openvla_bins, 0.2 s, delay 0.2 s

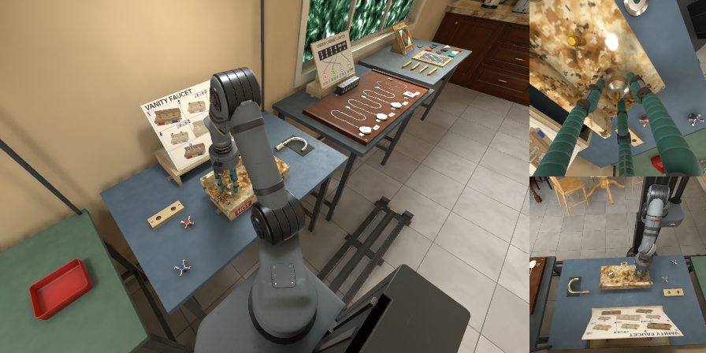R -142 35 906, 0 66 75, 74 50 -44, 52. Base. Camera 808, 0 -67 -74

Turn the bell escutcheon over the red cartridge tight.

128 128 128 128 81 76 103 128 128 128
